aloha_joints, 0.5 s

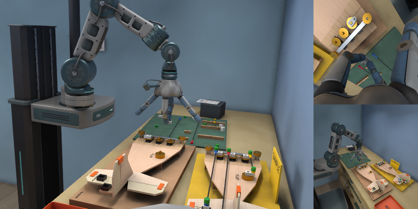R joints 52 -70 14 116 0 50 -76, 486 -20 914, 0 0 -100, -8 100 0, 11, tips 0 -14 157, 121 0 141, 0 16 157, -121 0 141. Torso joints 575. Base. Camera 848 -1126 1254, -34 91 -24, 93 35 4
[0.899, -1.226, 0.250, 2.022, -0.004, 0.869, -1.325, 0.07, 0.000, -0.014, 0.157, 0.121, 0.000, 0.141, 0.000, 0.016, 0.157, -0.121, 0.000, 0.141, 0.575, 0.000, 0.000, 0.000]

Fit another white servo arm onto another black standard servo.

[0.961, -1.018, 0.358, 1.850, -0.002, 0.933, -1.580, 0.00, 0.000, -0.013, 0.157, 0.121, 0.000, 0.141, 0.000, 0.014, 0.157, -0.121, 0.000, 0.141, 0.575, 0.000, 0.000, 0.000]
